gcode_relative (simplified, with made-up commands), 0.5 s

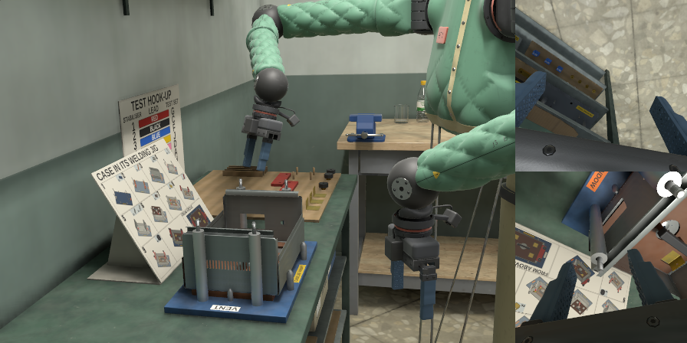R 632 -111 229, 27 13 -95, -41 91 0, 55. L 453 456 102, 0 0 -100, 0 100 0, 110. Base. Camera 871 1358 583, -16 -96 -24, -98 18 -4

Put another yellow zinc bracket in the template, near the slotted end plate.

T1 G91 G1 X-78.2 Y-103.3 Z-49.4 A-0.2 B0.0 C-18.7 S54.9
